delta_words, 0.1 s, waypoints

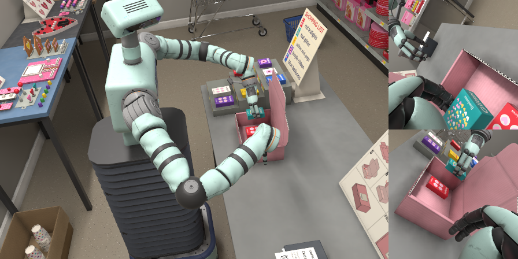R 149 895 916, 1 100 3, 30 -3 95, 54, tips 12 6 105, 18 72 106, 3 72 106. L 144 907 1186, 20 98 1, -4 0 100, 40, tips 13 -12 104, 17 -64 105, 4 -65 105. Base. Camera 1832, -8 63 77, 99 12 0

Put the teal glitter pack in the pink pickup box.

R left 1 away 1 tipaway 0 open 1t500501500i500500500m500500500 L right 8 down 9 near 48 ccw 1 close 14t501483497i500512498m500506498 B501501500
